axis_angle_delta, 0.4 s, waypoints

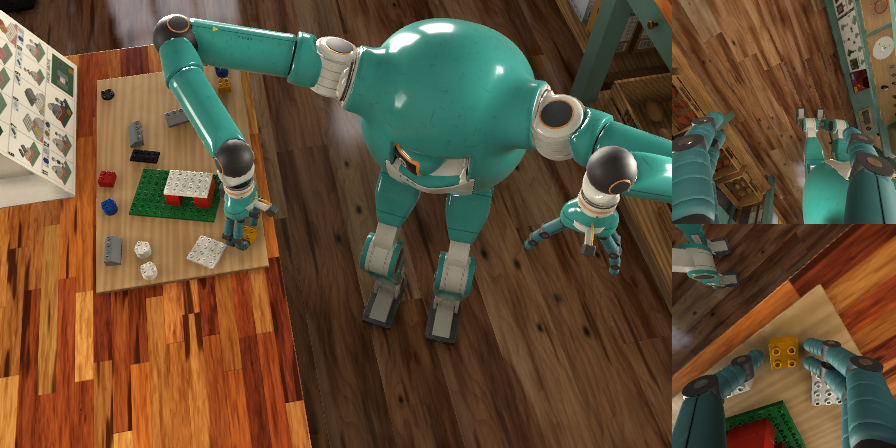R 372 -341 836, 4 0 -100, 99 -13 4, 43, tips 0 -31 145, 12 30 146, -12 29 146. L 371 296 1032, 1 0 -100, 0 -100 0, 126, tips 0 75 145, 12 -74 147, -12 -74 147. Base. Camera 1152 112 2158, -53 -17 -83, -29 96 -1

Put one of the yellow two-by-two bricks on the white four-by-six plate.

right position: 0.0 0.0 -0.2; gripper: 2.7; thumb: 0.0 1.1 0.0; index: 0.0 -1.1 0.0; middle: 0.0 -1.1 0.0
left position: 0.0 0.0 0.0
base: 0.0 0.0 0.0
